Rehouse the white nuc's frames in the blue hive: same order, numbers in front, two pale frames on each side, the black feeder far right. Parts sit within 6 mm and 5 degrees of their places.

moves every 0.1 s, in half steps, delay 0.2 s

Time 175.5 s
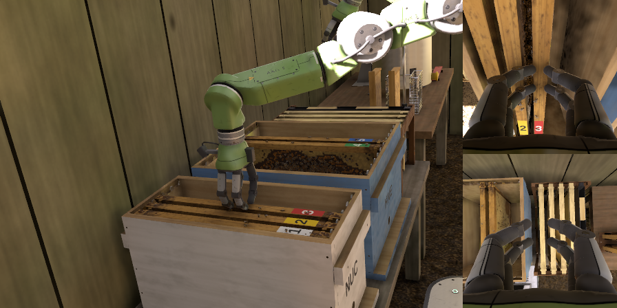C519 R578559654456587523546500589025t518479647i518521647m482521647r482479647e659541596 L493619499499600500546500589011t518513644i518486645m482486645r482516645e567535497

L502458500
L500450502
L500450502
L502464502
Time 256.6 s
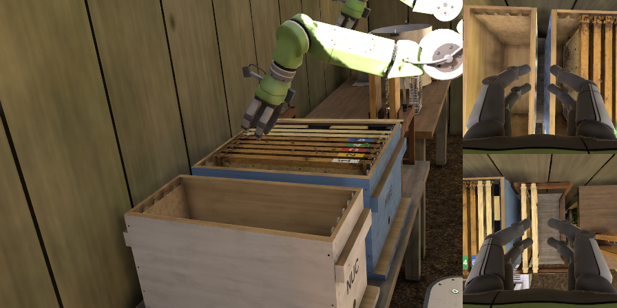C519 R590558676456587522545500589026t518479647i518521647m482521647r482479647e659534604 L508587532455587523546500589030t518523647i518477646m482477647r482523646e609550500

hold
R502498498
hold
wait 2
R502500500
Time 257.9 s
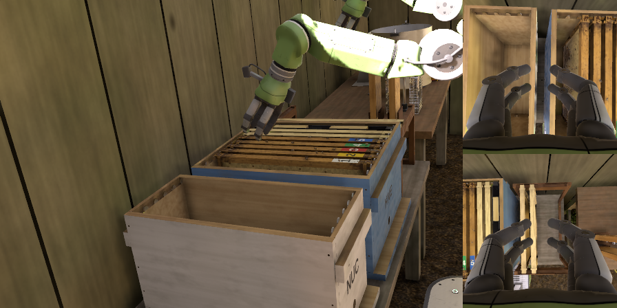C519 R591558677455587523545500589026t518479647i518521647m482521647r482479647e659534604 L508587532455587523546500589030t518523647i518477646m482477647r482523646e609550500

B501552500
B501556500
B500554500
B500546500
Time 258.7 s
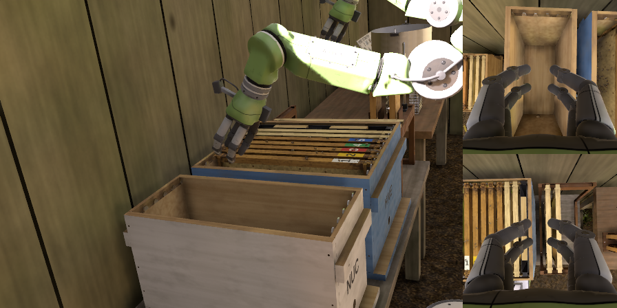C519 R574557645456587523545499589026t518479647i518521647m482521647r482479647e643534574 L491587499456587523546499589030t518523647i518477646m482477647r482523646e592550469

hold
hold
hold
hold
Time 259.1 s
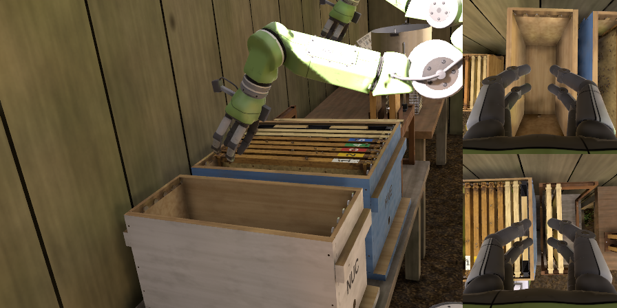C519 R574558646455587522546500589026t518479647i518521647m482521647r482479647e642534573 L491586500455587523546500589030t518523647i518477646m482477647r482523646e592550468

hold
hold
hold
R503510505498500498500
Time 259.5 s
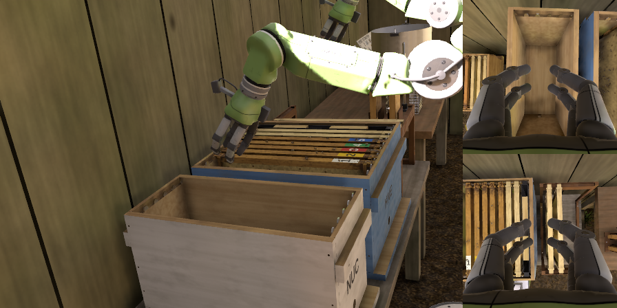C519 R574558645455587523545500589026t518479647i518521647m482521647r482479647e642534572 L490587499456587523546500589030t518523647i518477646m482477647r482523646e592550468

R503522507497500493500e491508514
R502546511493500486500
R502568519490500479500
R502586527487500475500
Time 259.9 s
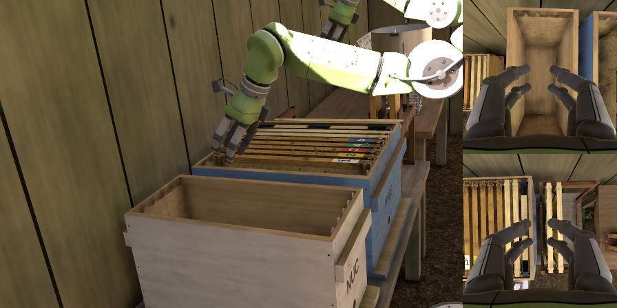C519 R574560646457588522545500589026t518479647i518521647m482521647r482479647e641534573 L491586499455587523546500589030t518523647i518477646m482477647r482523646e592550468

R505600532484500470500
R505604532484500470500
R506602530484500470500
R503588525485500468500
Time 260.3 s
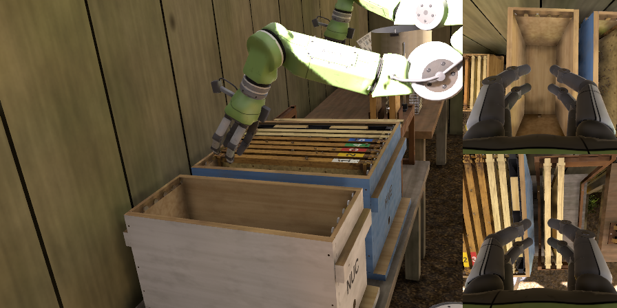C519 R575577651473595513545500589026t518479647i518521647m482521647r482479647e635535581 L491587499455587523546500589030t518523647i518477646m482477647r482523646e592550468

R502574519486500468500
R502578517493500478500
R503592513
R504594509500500498500
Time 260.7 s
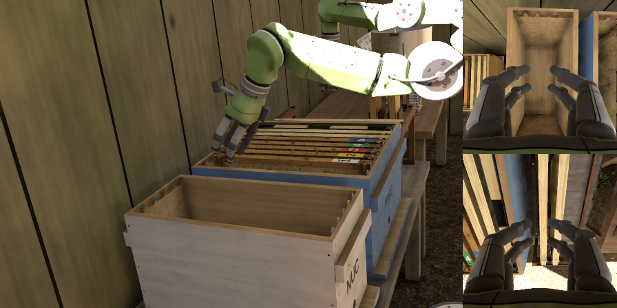C519 R576596656496600501545501589026t518479647i518521647m482521647r482479647e625533593 L491587499455587523546500589030t518523647i518477646m482477647r482523646e592550468

R503582505
R502560500
R502538498
R500516498
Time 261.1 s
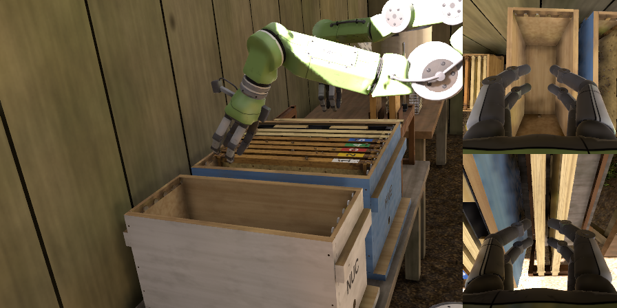C519 R576614659501600499545500589026t518479647i518521647m482521647r482479647e622537598 L491587499455587523546500589030t518523647i518477646m482477647r482523646e592550468

hold
hold
hold
R502506498
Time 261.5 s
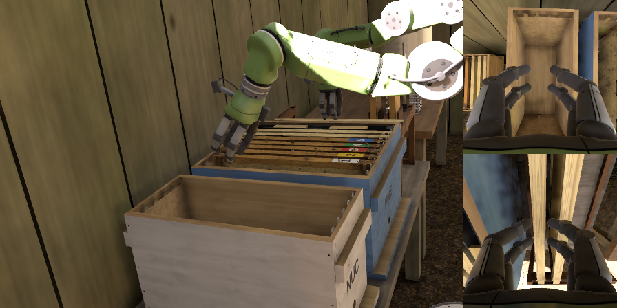C519 R576620659500600500545500589026t518479647i518521647m482521647r482479647e621539598 L491587499455587523546500589030t518523647i518477646m482477647r482523646e592550468

R502514498
R502524498
R500530500500502500500
R502528500
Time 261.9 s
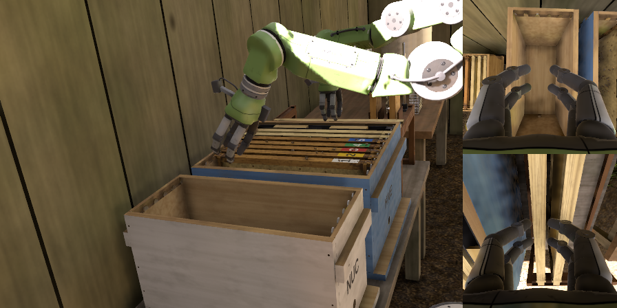C519 R576621659500600500545500589026t518479647i518521647m482521647r482479647e621539598 L491587499455587523546500589030t518523647i518477646m482477647r482523646e592550468

R502520498
R503510497
hold
R502500498
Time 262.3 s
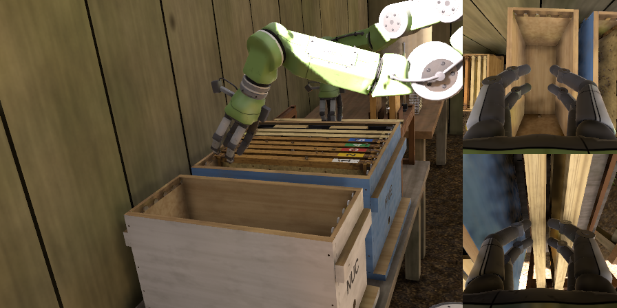C519 R576627659500600500546500589026t518479647i518521647m482521647r482479647e620540600 L491587499455587523546500589030t518523647i518477646m482477647r482523646e592550468

Rt500501499r500501499
Ri500497500m500497500
Ri500494500m500495500
Rm500495500
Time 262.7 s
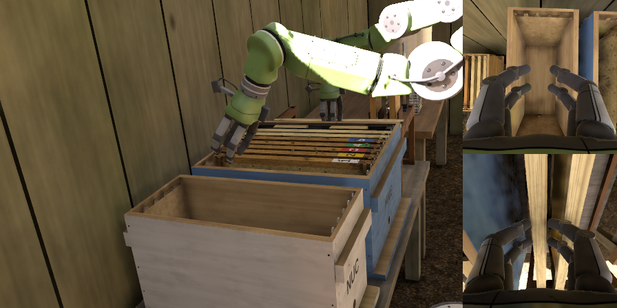C519 R576628659500600500546500589026t518479647i518521647m482520647r482479647e620540600 L491587499455587523546500589030t518523647i518477646m482477647r482523646e592550468

R500498498t500505499i500492497m500492497r500508498
Rt500517493i500477489m500477489r500525490
Rt500528487i500464479m500465479r500538479
Rt500529485i500463477m500464478r500540477
Rt500521489i500467479m500467480r500536480
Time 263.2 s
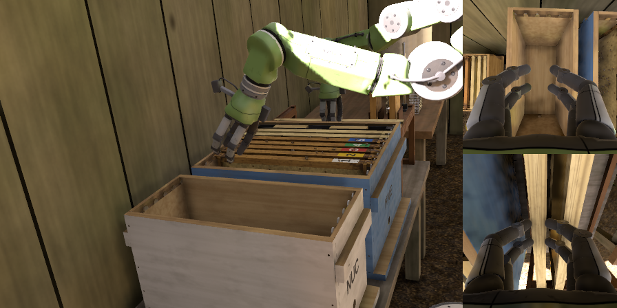C519 R576627659500600500546500589012t518484644i518513645m482513645r482483645e620540600 L491587499455587523546500589030t518523647i518477646m482477647r482523646e592550468

Rt500522489i500466479m500466479r500536479
Rt500523488i500465478m500465478r500537478
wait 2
R502496498
R502488498
R500474498
R500460498
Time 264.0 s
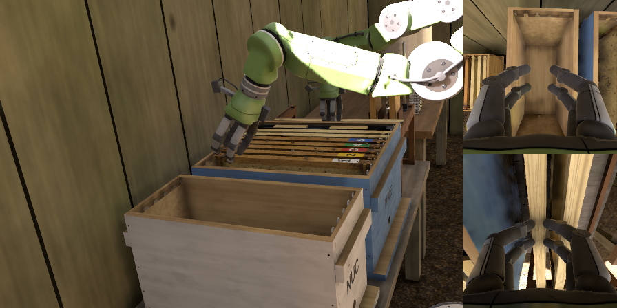C519 R576627659500600500546500589011t518486644i518513645m482513645r482483645e620540600 L491587499455587523546500589030t518523647i518477646m482477647r482523646e592550468

R500460498
R502470498
R500482498
hold
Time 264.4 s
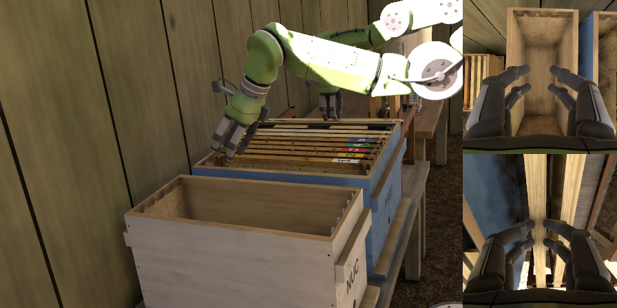C519 R576621659500600500546500589011t518486644i518513645m482513645r482483645e621539599 L491587499455587523546500589030t518523647i518477646m482477647r482523646e592550468

hold
hold
R500492498
R502484498
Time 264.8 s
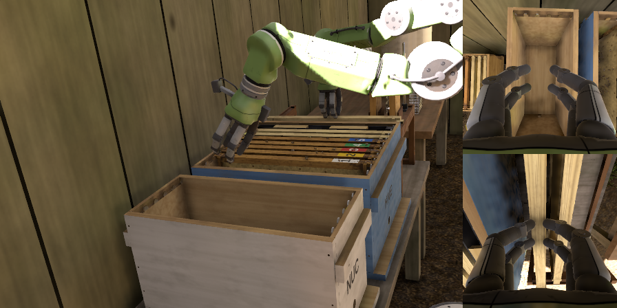C519 R576620659500600500546500589011t518486644i518513645m482513645r482483645e621538599 L491587499455587523546500589030t518523647i518477646m482477647r482523646e592550468

R502464498
R503444497
R500418498
R501402496
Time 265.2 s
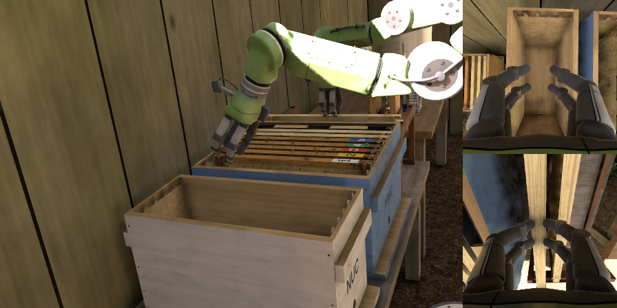C519 R576617659500600500546500589011t518486644i518513645m482513645r482483645e622537598 L491587499455587523546500589030t518523647i518477646m482477647r482523646e592550468

R500390498
R501388496
R499386496
R496384491
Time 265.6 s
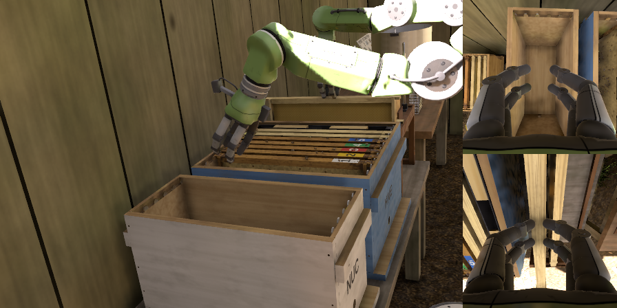C519 R576599659500600500546500589011t518486644i518513645m482513645r482483645e623531597 L491587499455587523546500589030t518523647i518477646m482477647r482523646e592550468

R492384482
R486386470
R479392454
R472402441
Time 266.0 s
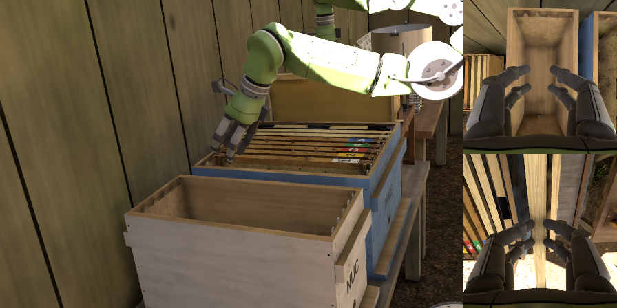C519 R575577657500600500546500589011t518486644i518513645m482513645r482483645e623519596 L491587499455587523546500589030t518523647i518477646m482477647r482523646e592550468

R465426429
R458450419
R453474408
R450488403
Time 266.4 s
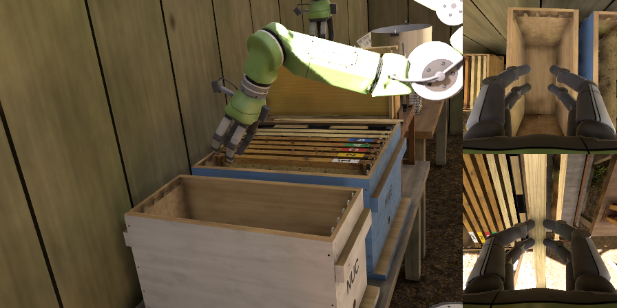C519 R570558646500600501546499589011t518486644i518513645m482513645r482483645e621510590 L491587499455587523546500589030t518523647i518477646m482477647r482523646e592550468

R451496399
R451496399
R451496399
R451496399
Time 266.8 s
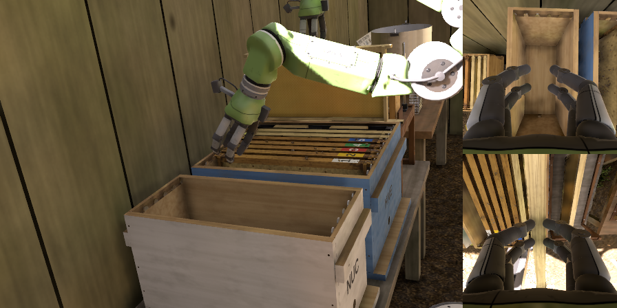C519 R560555628500600501546499589011t518486644i518513645m482513645r482483645e619510581 L490587499455587523546500589030t518523647i518477646m482477647r482523646e592550468

R451498399
R450498401
R450496401
R452496401
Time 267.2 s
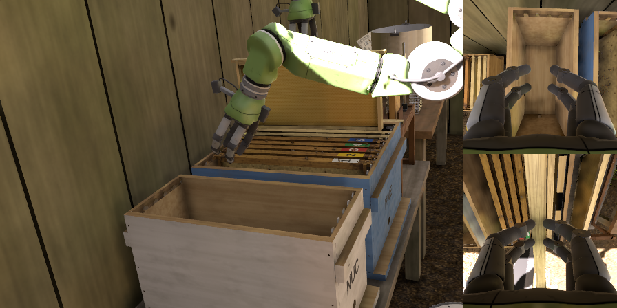C519 R550555607500600501546499589011t518486644i518513645m482513645r482483645e616511572 L491587499455587523546500589030t518523647i518477646m482477647r482523646e592550468

R452498401
R452496403
R452496403
R454496404
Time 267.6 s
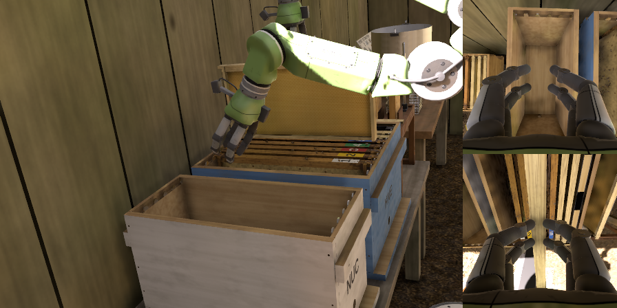C519 R539555587500600500546499589011t518486644i518513645m482513645r482483645e611510565 L490587499455587523546500589030t518523647i518477646m482477647r482523646e592550468

R457498409
R459500415
R463512426
R471528436
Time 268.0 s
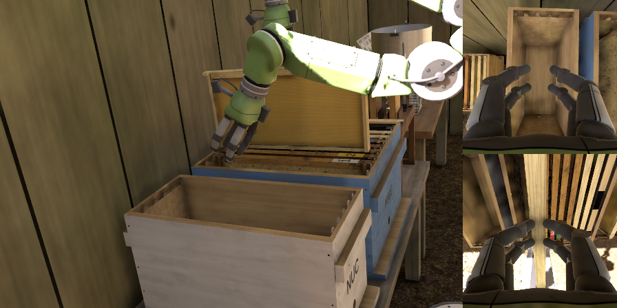C519 R529555567501600500546499589011t518486644i518513645m482513645r482483645e604509558 L490587499455587523546500589030t518523647i518477646m482477647r482523646e592550468

R478556452
R485578466
R492596480
R497602487
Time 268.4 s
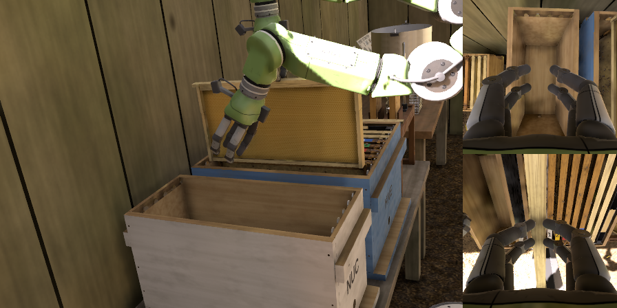C519 R522561553501600500546499589011t518486644i518513645m482513645r482483645e598511552 L490587499455587523546500589030t518523647i518477646m482477647r482523646e592550468

R499608494
R501608496
R501608496
R499606494
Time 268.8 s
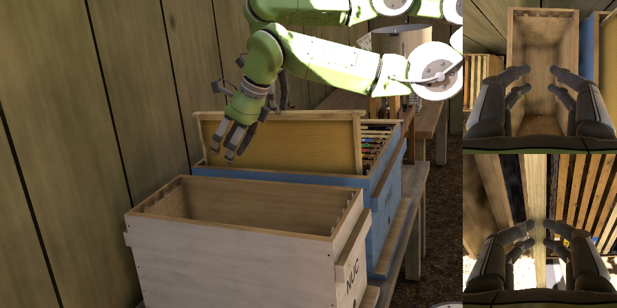C519 R520582550501600500546500589011t518486644i518513645m482513645r482483645e597521551 L490587499455587523546500589030t518523647i518477646m482477647r482523646e592550468

R499598494
R501584496
R502562500
R503544503
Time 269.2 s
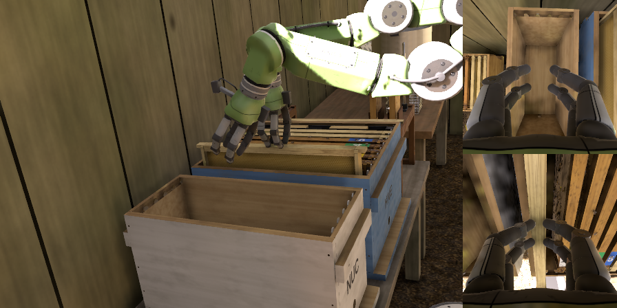C519 R519604548501600500546499589011t518486644i518513645m482513645r482483645e595530550 L490587499455587523546500589030t518523647i518477646m482477647r482523646e592550468

R503532503
R503528503
R502518502
R502508500
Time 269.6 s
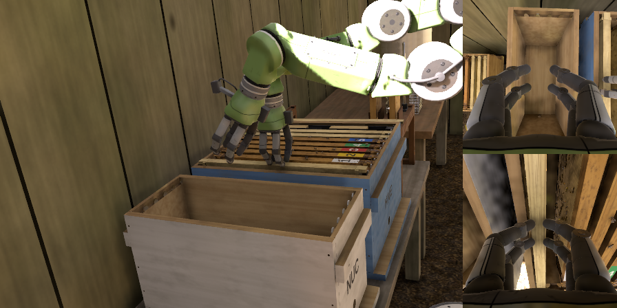C519 R519616548501600500546500589011t518486644i518513645m482513645r482483645e594534550 L490587499455587523546500589030t518523647i518477646m482477647r482523646e592550468

hold
hold
R504504501
R504504501
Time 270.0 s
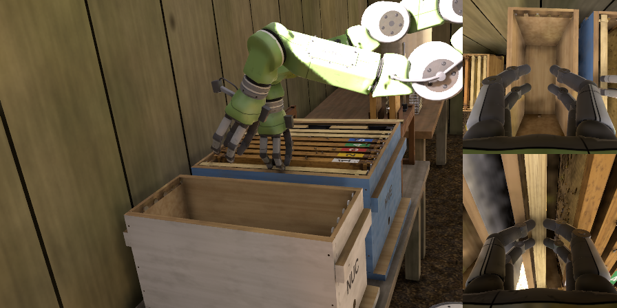C519 R519618548500600500546500589011t518486644i518513645m482513645r482484645e594535550 L491587499455587523546500589030t518523647i518477646m482477647r482523646e592550468

hold
hold
hold
hold
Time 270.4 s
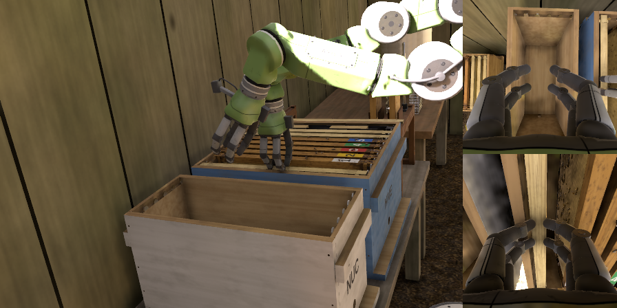C519 R519618548500600500546500589011t518486644i518513645m482513645r482484645e594535550 L491587499455587523546500589030t518523647i518477646m482477647r482523646e592550468

hold
hold
hold
hold
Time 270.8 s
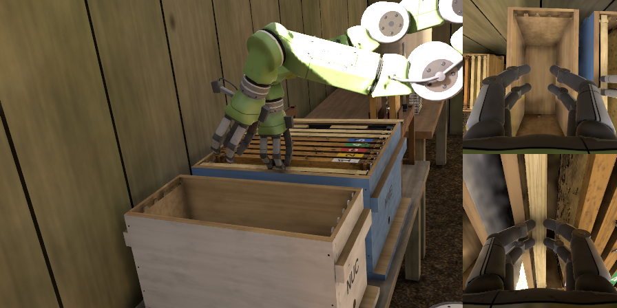C519 R519618548500600500546500589011t518487644i518513646m482514645r482484645e594535550 L491587499455587523546500589030t518523647i518477646m482477647r482523646e592550468

hold
hold
hold
hold
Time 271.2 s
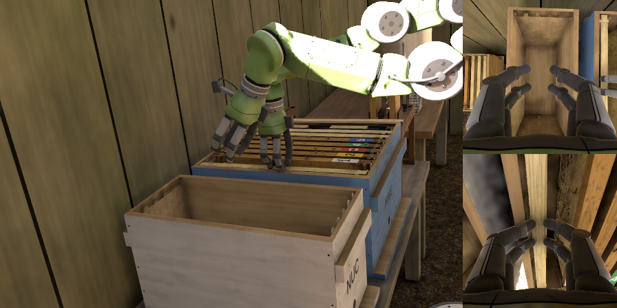C519 R519618548500600500546500589011t518487644i518513646m482514645r482484645e594535550 L491587499455587523546500589030t518523647i518477646m482477647r482523646e592550468

hold
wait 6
Rt500522488
R504502501t500516492i500472484m500472484r500529485e502508500
R506500501t500504498i500489495m500489495r500513495
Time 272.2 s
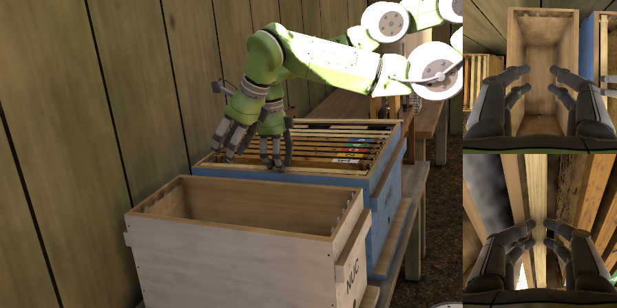C519 R519618548500600500546500589011t518487644i518513646m482514645r482484645e594535550 L490587499455587523546500589030t518523647i518477646m482477647r482523646e592550468

R505496503t500495502i500505501m500504501r500498501
R504494501t500493502i500508501m500507501r500495501
R502492500t500492503i500509502m500509502
R502488500t500496501i500505501m500505501r500496501
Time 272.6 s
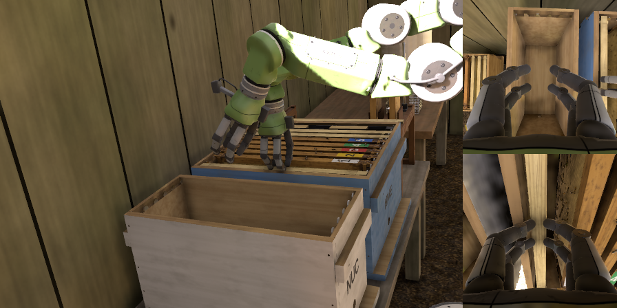C519 R519618548500600500546500589011t518486644i518513645m482513645r482483646e594536550 L490587499455587523546500589030t518523647i518477646m482477647r482523646e592551468

R502480500r500496501
R504468501r500499501
R503456503
R510434512t500501500r500501500e515492505
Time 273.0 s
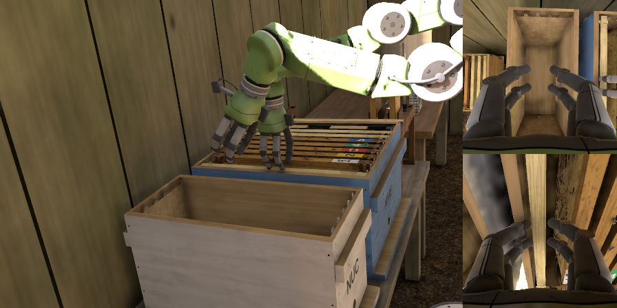C519 R519616548500600500546500589026t518479647i518521647m482521647r482479647e595535550 L490587499455587523546500589030t518523647i518477646m482477647r482523646e592551468

R517420524e522492511
R527428543501500504500
R534448559505500507500
R543474565509500514500
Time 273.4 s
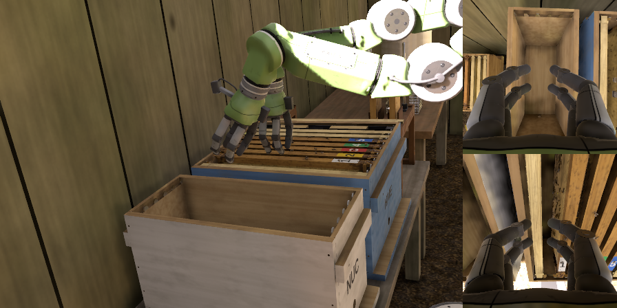C519 R521604550500600500546500589025t518480647i518521647m482521647r482479647e598534551 L490587499456587523546500589030t518523647i518477646m482477647r482523646e592551468

R544484569513500523500
R550492579515500526500
R554492588513500525500
R559492595513500523500
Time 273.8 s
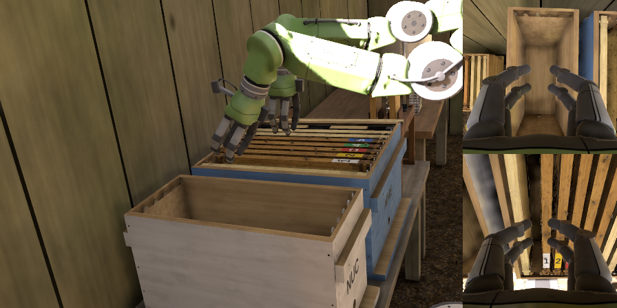C519 R528596563489599505546500589025t518480646i518521647m482521647r482479647e612538554 L490587499456587523546500589030t518523647i518477646m482477647r482523646e592550468

R559494595513500523500
R557494594514500521500
R557496594514500521500
R557496594513502523500
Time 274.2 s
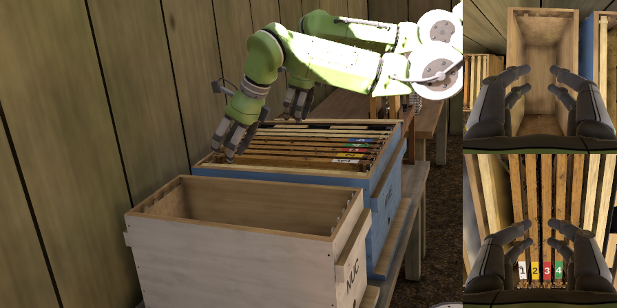C519 R538594582471595514546501589025t518480646i518521647m482521647r482479647e631546557 L491587499456587523546500589030t518523647i518477646m482477647r482523646e592550468

R557500594512502521500
R555502596508500512500
R553504596502500500500
R550508597496500489500
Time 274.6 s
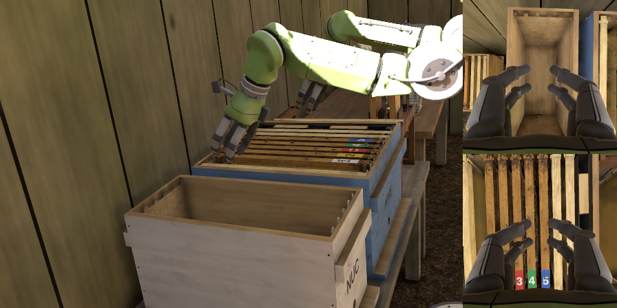C519 R549594602457588522546501589025t518480646i518521647m482521647r482479647e645551557 L491587499456587523546500589030t518523647i518477646m482477647r482523646e592550468

R548510599492500482500e463490549
R546512598489500477500e454486561
R546514596489502475500e454482570
R548514597489502475500
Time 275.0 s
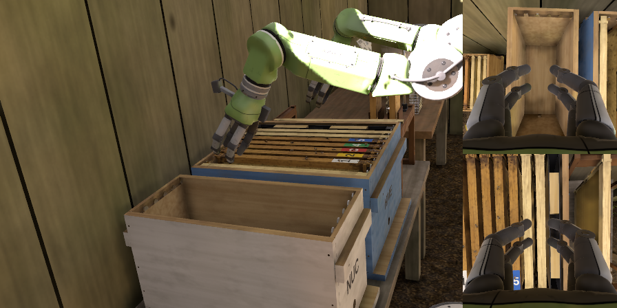C519 R559595622461590519545500589025t518480646i518521647m482521647r482479647e643550562 L491587499455587523546500589030t518523647i518477646m482477647r482523646e592550468

R548514597489500477500
R546514598489500477500
R544514596489500475500
R541514585490500473500
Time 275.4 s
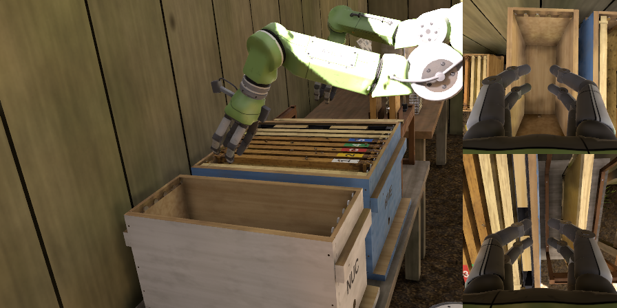C519 R569599642477597511546501589025t518480646i518521647m482521647r482479647e634546577 L491587499455587523546500589030t518523647i518477646m482477647r482523646e592551468

R535516573489500475500
R532530567492500480500
R529546562496500489500
R523562544499500496500
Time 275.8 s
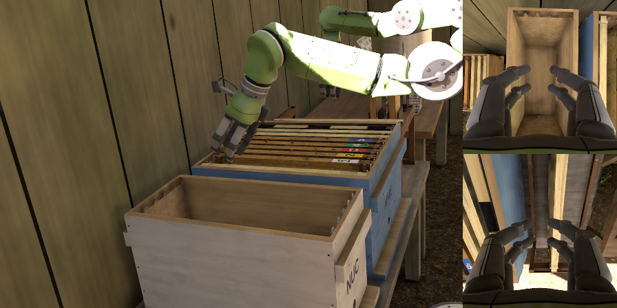C519 R577603660494600502545501589025t518480646i518521647m482521647r482479647e625537596 L491587499455587523546500589030t518523647i518477646m482477647r482523646e592551468

R513566523
R505554507
R500534500
R498516498
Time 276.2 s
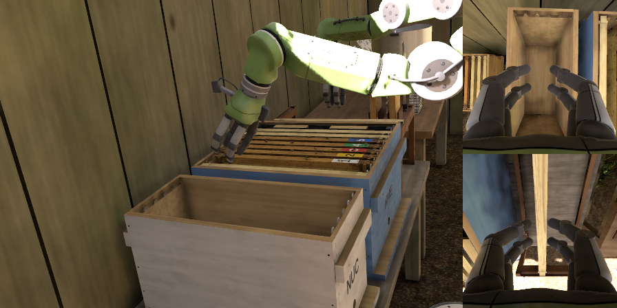C519 R582615670500600498546501589025t518480646i518521647m482521647r482479647e622535607 L491587499455587523546500589030t518523647i518477646m482477647r482523646e592551468

R499504496
hold
hold
hold
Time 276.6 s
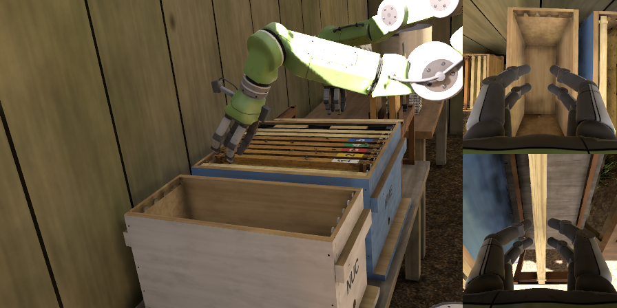C519 R582620670500600499546501589025t518480646i518521647m482521647r482479647e622536607 L491587499455587523546500589030t518523647i518477646m482477647r482523646e592551468

hold
R498498498
hold
hold
hold
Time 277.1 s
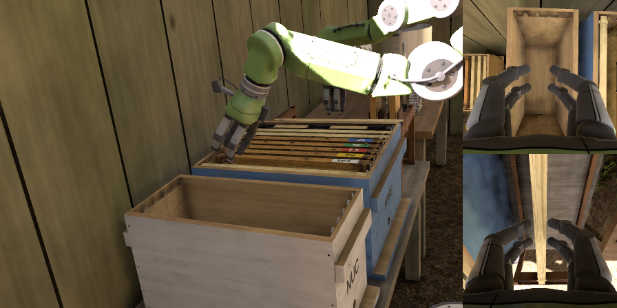C519 R582620670500600500546500589025t518480646i518521647m482521647r482479647e622536607 L491587499455587523546500589030t518523647i518477646m482477647r482523646e592551468

R503506497
R502514498
R502524498
R502528500
R503530497
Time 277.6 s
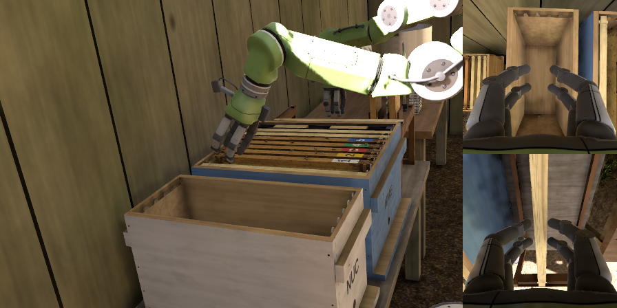C519 R582622670500600500545500589025t518480646i518521647m482521647r482479647e622536607 L491587499455587523546500589030t518523647i518477646m482477647r482523646e592551468

R500520498
R500510498
hold
hold
